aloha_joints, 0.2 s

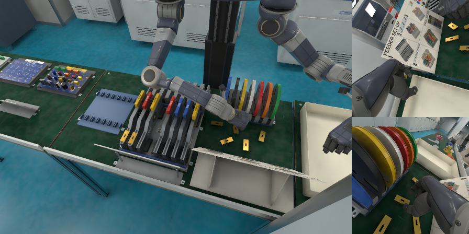R joints -2 55 -81 72 85 -61 -34, 323 169 879, -23 -5 -97, -19 98 0, 18, tips 15 24 124, 15 70 125, 7 43 74, -10 40 66, -22 39 60. L joints 82 56 -50 77 76 -91 -69, 439 503 1003, 12 12 -99, -71 70 0, 17, tips 15 -24 124, 15 -69 125, 6 -43 74, -10 -40 66, -22 -39 60. Torso joints 640. Base. Camera 935 117 1716, -55 -23 -80, -30 95 -7
[1.439, 0.972, -0.873, 1.346, 1.322, -1.594, -1.205, 0.18, 0.015, -0.024, 0.124, 0.015, -0.069, 0.125, 0.006, -0.043, 0.074, -0.010, -0.040, 0.066, -0.022, -0.039, 0.060, -0.031, 0.956, -1.412, 1.252, 1.480, -1.068, -0.585, 0.19, 0.015, 0.024, 0.124, 0.015, 0.070, 0.125, 0.007, 0.043, 0.074, -0.010, 0.040, 0.066, -0.022, 0.039, 0.060, 0.640, 0.000, 0.000, 0.000]

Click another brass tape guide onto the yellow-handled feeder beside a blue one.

[1.439, 0.972, -0.873, 1.347, 1.322, -1.594, -1.204, 0.19, 0.015, -0.024, 0.124, 0.015, -0.069, 0.125, 0.006, -0.043, 0.073, -0.010, -0.040, 0.066, -0.021, -0.040, 0.059, -0.071, 0.908, -1.407, 1.179, 1.487, -1.040, -0.639, 0.19, 0.015, 0.024, 0.124, 0.015, 0.070, 0.125, 0.007, 0.043, 0.074, -0.010, 0.040, 0.066, -0.021, 0.039, 0.060, 0.640, 0.000, 0.000, 0.000]
